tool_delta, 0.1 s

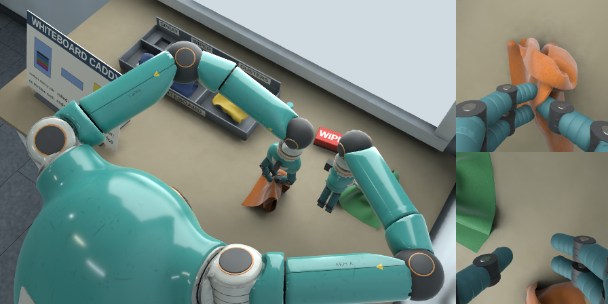R 299 1134 576, 0 100 -1, -60 -1 -80, 34, tips 0 -26 146, 12 25 147, -12 25 147. L 155 1159 648, -12 99 8, 79 15 -60, 0, tips 0 11 145, 12 -3 146, -12 -4 147. Base. Camera 1264, 2 85 53, 100 -3 0

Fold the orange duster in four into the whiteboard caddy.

R500500500500500500501t500500500i500500500m500500500 L500500500t500476487i500519489m500520489
